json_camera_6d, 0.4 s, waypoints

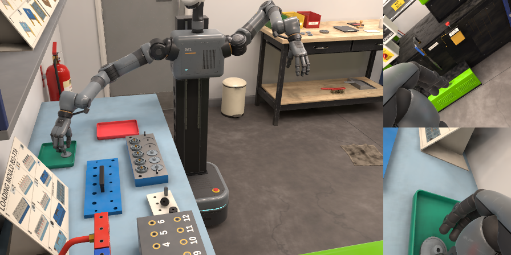R -577 92 1725, 0 88 47, -30 45 -84, 28, tips 17 25 124, 26 69 125, 6 70 124, -13 40 67. L 503 -286 1855, -1 88 47, -27 -45 85, 96, tips 17 13 122, 29 -106 123, 6 -107 125, -18 -107 121. Base. Camera 928, 1 -89 -46
{"right": {"position": [-0.577, 0.092, 1.725], "rotation": [0.955, 0.143, -0.260, -0.296, 0.452, -0.841], "gripper": 0.028, "thumb": [0.017, 0.025, 0.124], "index": [0.026, 0.069, 0.125], "middle": [0.006, 0.070, 0.124], "ring": [-0.013, 0.040, 0.067]}, "left": {"position": [0.503, -0.286, 1.855], "rotation": [-0.962, 0.119, -0.247, -0.274, -0.451, 0.849], "gripper": 0.096, "thumb": [0.017, 0.013, 0.122], "index": [0.029, -0.106, 0.123], "middle": [0.006, -0.107, 0.125], "ring": [-0.018, -0.107, 0.121]}, "base": [0.000, 0.000, 0.000]}

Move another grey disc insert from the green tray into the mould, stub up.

{"right": {"position": [-0.576, 0.093, 1.726], "rotation": [0.955, 0.146, -0.260, -0.298, 0.451, -0.842], "gripper": 0.028, "thumb": [0.017, 0.027, 0.124], "index": [0.026, 0.068, 0.125], "middle": [0.006, 0.068, 0.124], "ring": [-0.013, 0.040, 0.066]}, "left": {"position": [0.503, -0.286, 1.856], "rotation": [-0.962, 0.118, -0.248, -0.274, -0.451, 0.849], "gripper": 0.096, "thumb": [0.017, 0.013, 0.122], "index": [0.029, -0.106, 0.123], "middle": [0.006, -0.107, 0.125], "ring": [-0.018, -0.107, 0.121]}, "base": [0.000, 0.000, 0.000]}
